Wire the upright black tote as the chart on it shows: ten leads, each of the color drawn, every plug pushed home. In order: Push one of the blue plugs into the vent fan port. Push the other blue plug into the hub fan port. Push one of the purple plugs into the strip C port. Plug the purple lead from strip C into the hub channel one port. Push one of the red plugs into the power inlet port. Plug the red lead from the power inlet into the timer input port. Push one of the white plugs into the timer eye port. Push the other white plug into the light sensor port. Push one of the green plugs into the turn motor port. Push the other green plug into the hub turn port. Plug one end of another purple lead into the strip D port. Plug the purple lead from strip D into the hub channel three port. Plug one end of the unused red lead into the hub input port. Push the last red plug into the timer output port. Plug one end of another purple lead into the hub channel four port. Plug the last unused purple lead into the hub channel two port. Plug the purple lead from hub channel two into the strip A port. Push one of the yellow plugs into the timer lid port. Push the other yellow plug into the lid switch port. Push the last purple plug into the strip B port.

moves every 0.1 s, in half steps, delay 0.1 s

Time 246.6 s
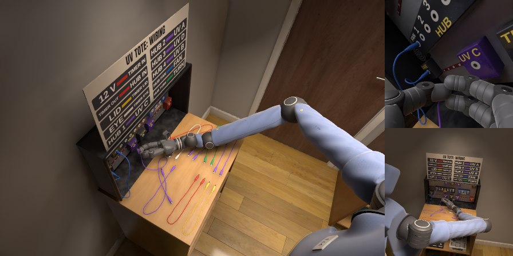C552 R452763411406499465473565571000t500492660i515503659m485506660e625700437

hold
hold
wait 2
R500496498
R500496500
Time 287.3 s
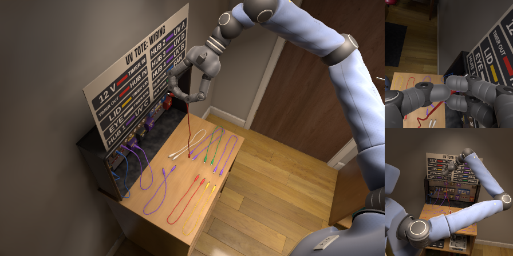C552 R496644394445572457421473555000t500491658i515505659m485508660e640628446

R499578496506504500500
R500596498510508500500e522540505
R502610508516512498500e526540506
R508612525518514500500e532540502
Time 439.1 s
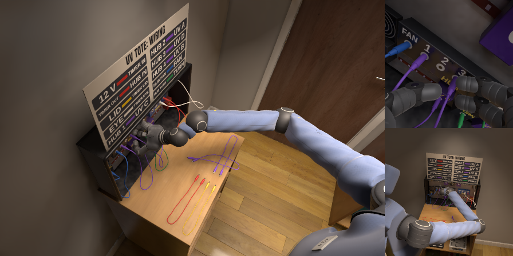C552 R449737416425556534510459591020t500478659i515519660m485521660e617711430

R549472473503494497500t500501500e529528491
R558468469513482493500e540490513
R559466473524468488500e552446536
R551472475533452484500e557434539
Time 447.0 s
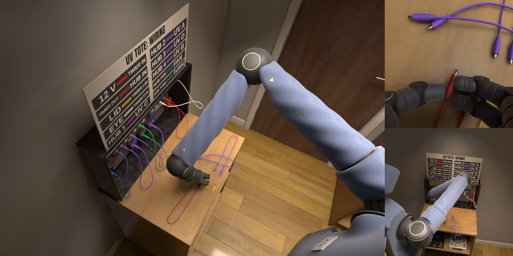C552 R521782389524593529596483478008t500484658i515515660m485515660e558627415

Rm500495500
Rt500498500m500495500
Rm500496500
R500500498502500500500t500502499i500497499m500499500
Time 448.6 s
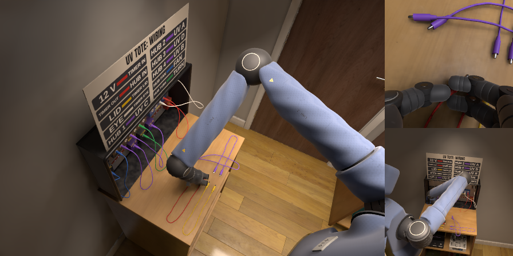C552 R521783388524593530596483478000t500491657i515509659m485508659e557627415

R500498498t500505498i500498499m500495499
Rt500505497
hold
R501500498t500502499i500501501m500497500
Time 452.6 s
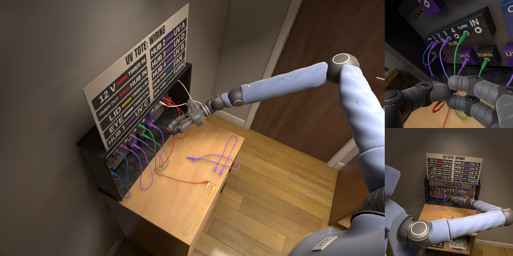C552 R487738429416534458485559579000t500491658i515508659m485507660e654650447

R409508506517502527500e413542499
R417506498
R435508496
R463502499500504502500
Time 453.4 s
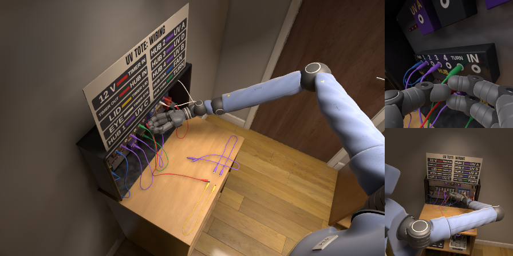C552 R463739432409520463474542587000t500491659i515508659m485507660e634661447

hold
hold
R501498496
hold
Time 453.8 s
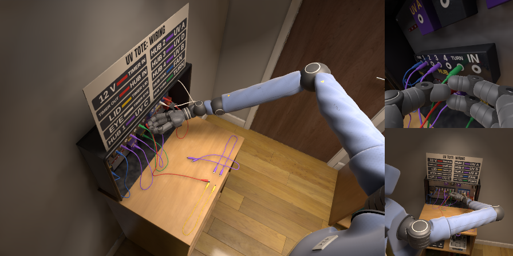C552 R463740432409520463474542587000t500491659i515508659m485507660e634661447

hold
hold
R498496499
R494496501498500499500
R493494504
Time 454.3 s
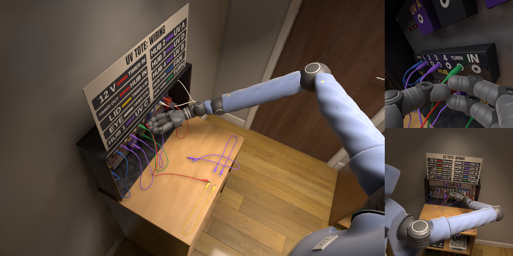C552 R463740432409520463474542587000t500491659i515508659m485507660e634661447

R491494504498500499500
R491494504
R492496502
R494498500
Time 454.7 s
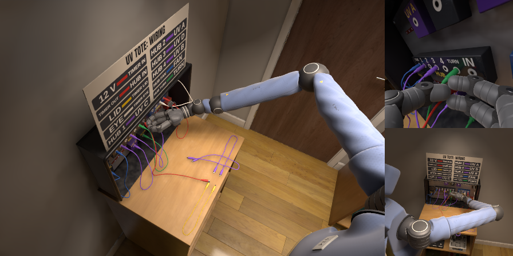C552 R461739434410520462474544586000t500491659i515508659m485507660e632661447

R494498500500502500500
R492496500
R501496498500500500500
R501496498
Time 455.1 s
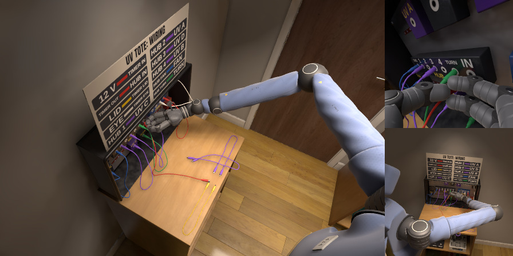C552 R460739434409520463475544586000t500491659i515507658m485507660e631661447

hold
hold
hold
hold
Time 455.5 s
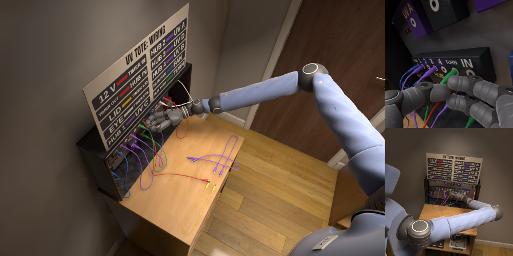C552 R460739434409520463475544586000t500491659i515507659m485507660e631661447

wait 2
R503496495
R504496493
R501494489
R497490488
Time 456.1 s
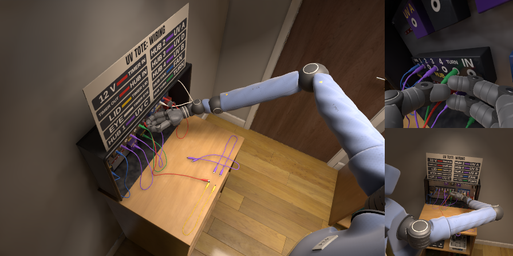C552 R461739433409520463475544586000t500491659i515508659m485507660e632661447

R492492494
R492494500
R495494505
R499492511
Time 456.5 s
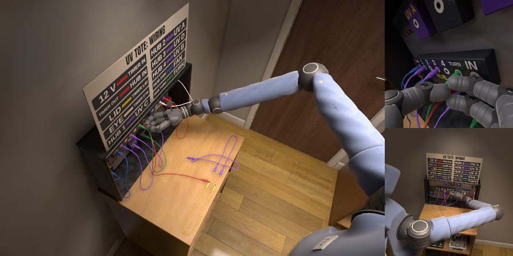C552 R460738433409520463474544586000t500491659i515508659m485507660e631661447

R499492513
R499492511
hold
R499494502
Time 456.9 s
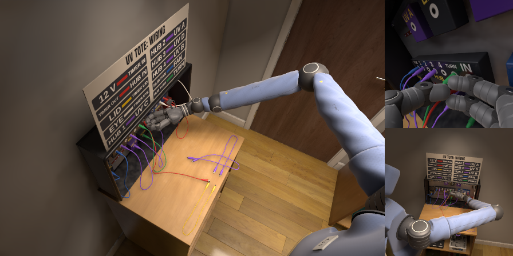C552 R460738435410520462474545586000t500490659i515508659m485507660e631661447

hold
hold
R503492505494510500500
R510492508487518499500
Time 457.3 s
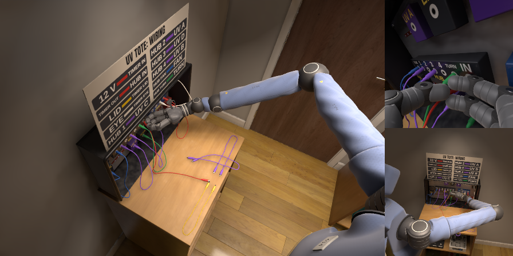C552 R460738435410520463474545586000t500490659i515508659m485506660e631661447

R511492510485522498500
R508494508483524498500m500497498
R504492507484524500500
R504494507484524502500t500505497i500499499m500496498
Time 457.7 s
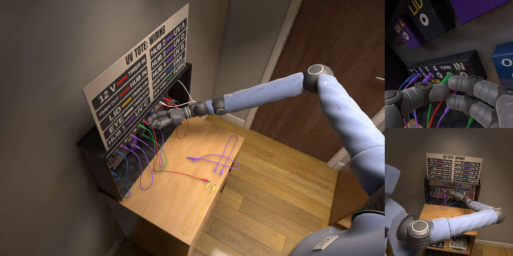C552 R462737437405518474488554583000t500490659i515508659m485507660e638663447

R504494507482526502500
R502494508482524502500t500506497i500498499
R495496505490514500500
R487496505t500508496m500495498
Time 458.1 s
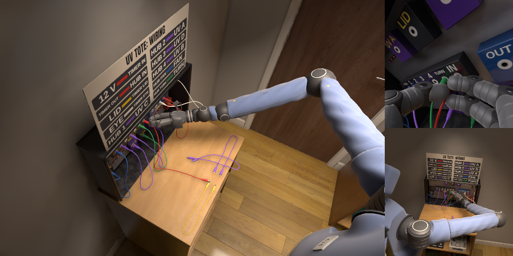C552 R463736439402515489501565576000t500490659i515507658m485507660e642668446

R483496506
R485498506t500508495i500498499m500494497
hold
Rt500509494i500498499
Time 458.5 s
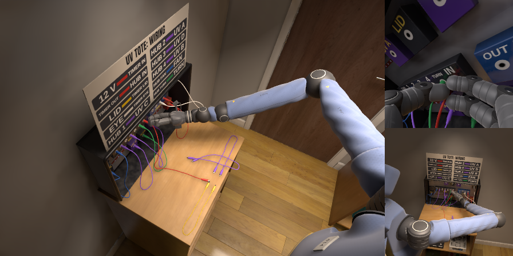C552 R462736440402515490503566575000t500489659i515506658m485507659e641669446

hold
Rt500510494i500498499m500493497
hold
R496496501t500505496i500503500m500498498
R500496498t500496499i500510502m500506500e498496500
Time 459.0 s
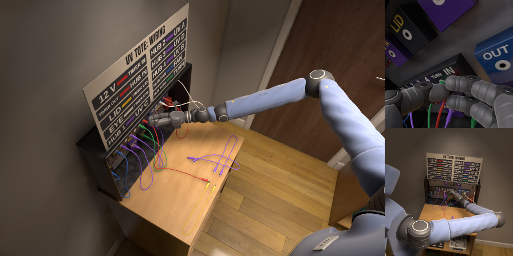C552 R461736440402515490503566575000t500490659i515504657m485507659e641669446

R501496498t500489501i500515503m500512501
R505496495t500488502i500513503m500513502
R510496491t500491500
R518494489t500497499
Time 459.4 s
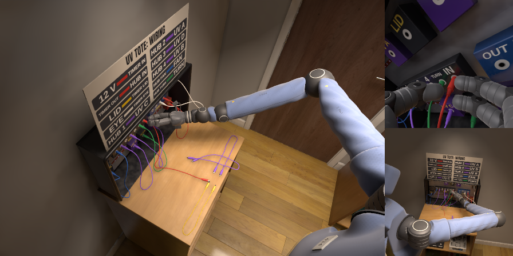C552 R462736439402515491503566575016t500480659i515518660m485518660e641668446

R533492490t500500499i500501500m500501500
R549490492498500500500
R572486492497502495500
R589482486494504485500
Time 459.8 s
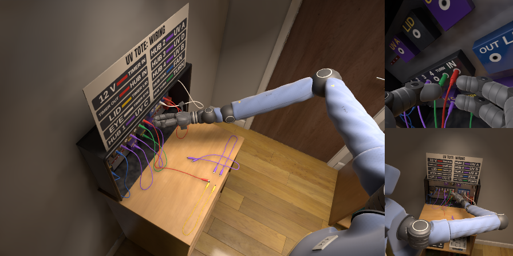C552 R470735438402516491504566575019t500478658i515520660m485520660e648667447

R595480476488512470500e586432497
R590482463483518457500
R572488443481522449500
R556496428482524445500
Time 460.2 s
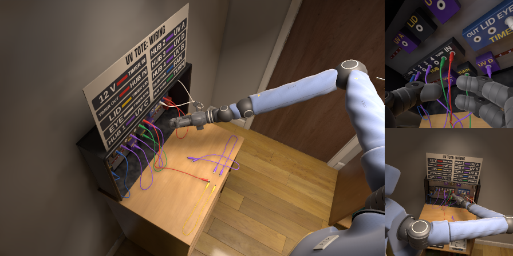C552 R490732433407537499527570566019t500478658i515520660m485520660e666655446

R541500424484528444500e451408504
R531502424484532444500e408398504
R525502428487534448500e376400500
R524498432491534449500e358398492
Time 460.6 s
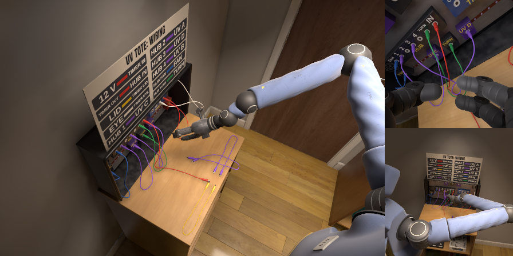C552 R499734417428569509564561548019t500479658i515520660m485520660e659637446

R523498436494534450500e350414486
R523500436495534454500
R522502439497534455500
R520500439500536457500
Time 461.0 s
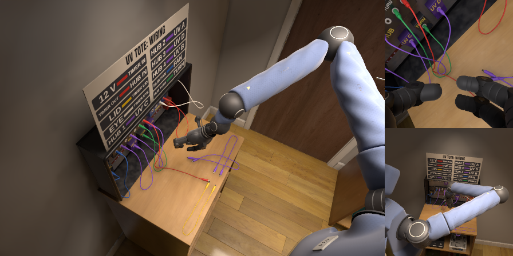C552 R505736404456588518588539526019t500479658i515520660m485520660e631620444

R519502437501536456500
R521502435502536458500
R523504428504536460500
R525506426506536459500e349476422
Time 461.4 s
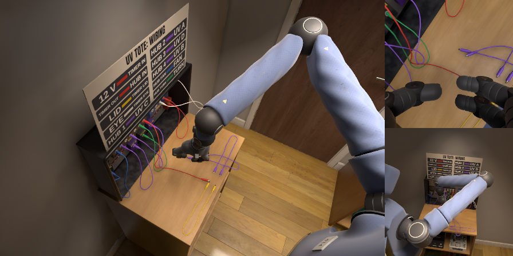C552 R511737392488596524599512502019t500479658i515520660m485520660e599608433

R526506423507534461500e356460408
R526506423508530467500e372444398
R523504435508522475500e401450409
R517502452506516482500e430462427
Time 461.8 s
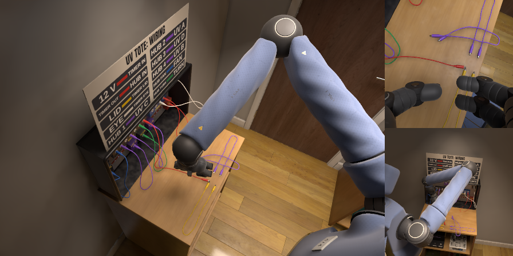C552 R517739376517594529597488480019t500479658i515520660m485520660e570599415

R510500475e463478458
hold
R501500498
hold
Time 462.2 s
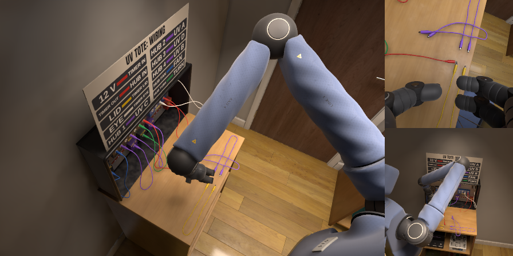C552 R519739372524593529595483475019t500479658i515520660m485520660e561593405

R499500496500502500500
R502512501500510500500e498500499
R508526508499522502500e499496496
R512538516500536506500e511518518
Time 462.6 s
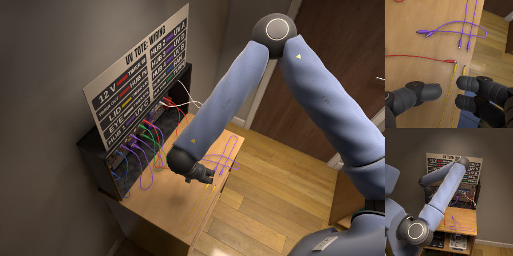C552 R520741373526593527594483470019t500479658i515520660m485520660e561593405

R516546521500550508500e523546544
R517552527498560507500e533562558
R517552527499568504500
R514552523501570504500
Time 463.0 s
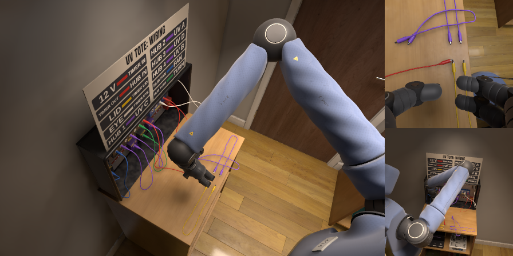C552 R523752378530594516576486436019t500479658i515520660m485520660e564600411

R513550519502570501500
R516552521501568498500
R516556525503566495500e533570541
R519558526503556495500e529568534
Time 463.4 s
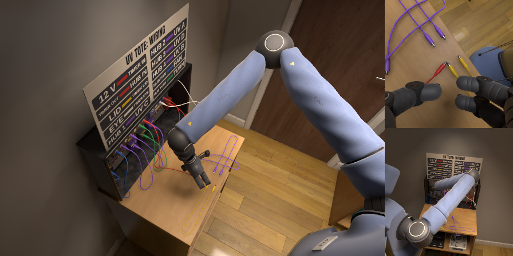C552 R527764383535594499533487407019t500479658i515520660m485520660e572616423

R518558524503544495500e526564529
R517552520501526498500e522562523
R512538516e514548515
R506520509e506528507
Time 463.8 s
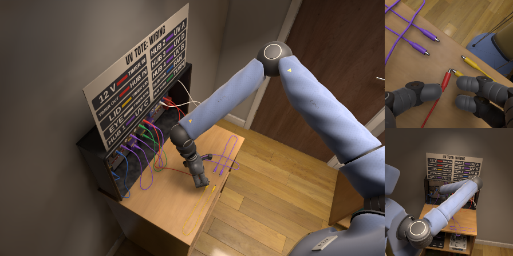C552 R530776388537592491506487401019t500479658i515520660m485520660e578629429

R502506500e500512502
Re498504499
hold
hold
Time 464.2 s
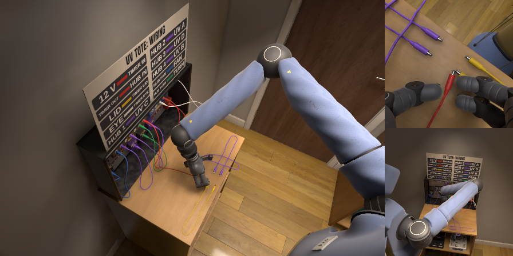C552 R531778389537592491506488401019t500479658i515520660m485520660e579632430

R500500498
R500506498502498501500
R501508498
R501508498
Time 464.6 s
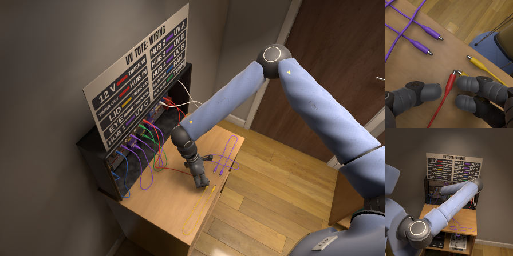C552 R531779389536593492507489401019t500479658i515520660m485520660e579632430

R500508498
R500508498
R501508498
R501508498
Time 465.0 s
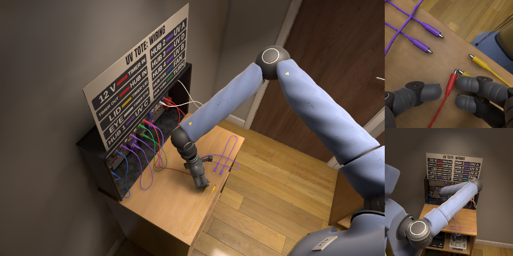C552 R531781389536593492507489401019t500479658i515520660m485520660e578634430

R501508498
R500498498
R500496498
hold
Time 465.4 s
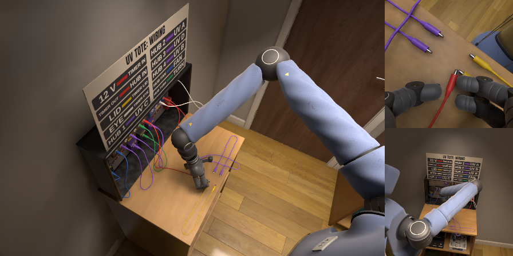C552 R531782389536593492507489401019t500479658i515520660m485520660e578635430

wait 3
Rt500502501i500498500m500499501
Rt500505500i500495500m500495500
Rt500505500i500495500
Rt500504500i500495500m500495500
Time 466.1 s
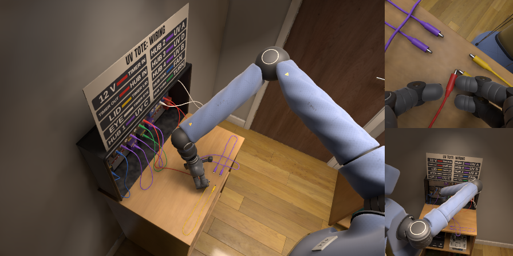C552 R531782389536593492507489401014t500482659i515517660m485518660e578635430

Rt500503500i500495500m500495500
Rt500503500i500495500
Rt500504500i500495500m500496501
Rt500499500i500500499m500496501
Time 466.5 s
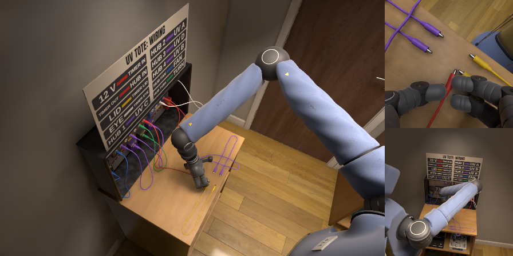C552 R531782389536593492507489401005t500485659i515512660m485513660e578635430

Ri500500499m500495500
Rt500501498i500498499m500500499
Rt500505498i500496499m500499499
Rt500505498m500499499
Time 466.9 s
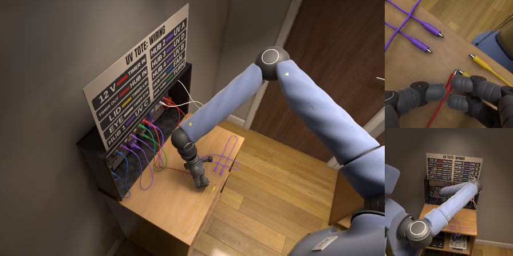C552 R531782389536593492507489401003t500485658i515511659m485509659e578635430

Rt500505498i500497499
Rt500504498i500498499m500497499
Rt500505498i500498499
Rt500504498
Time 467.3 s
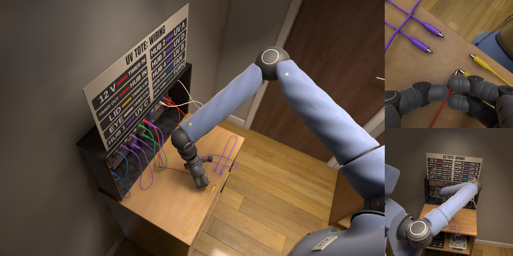C552 R531782389536593492507489401000t500488658i515507658m485510659e578635430

Rm500496499
Ri500499500
hold
Rt500506497i500498500m500495498
